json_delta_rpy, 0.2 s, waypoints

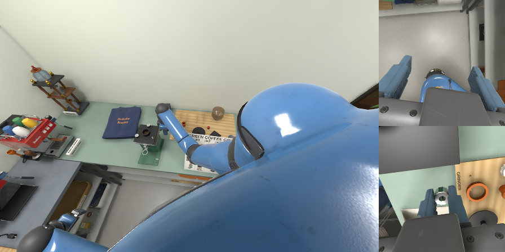R 567 -210 984, 0 6 -100, 74 -67 -4, 22. L 376 387 1032, 29 18 -94, 50 -86 -1, 94. Base. Head -38 55. Camera 87 -45 1741, 45 -35 -82, -62 -79 0

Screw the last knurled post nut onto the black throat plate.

{"right": {"position": {"x": -4.9, "y": 32.8, "z": 41.8}, "rotation": {"roll": -0.1, "pitch": -0.5, "yaw": 5.8}, "grip": 0.15}, "left": {"position": {"x": 0.0, "y": 0.1, "z": 0.0}}, "base": {"forward": 0.1, "left": 0.1, "turn_left": 0.0}}
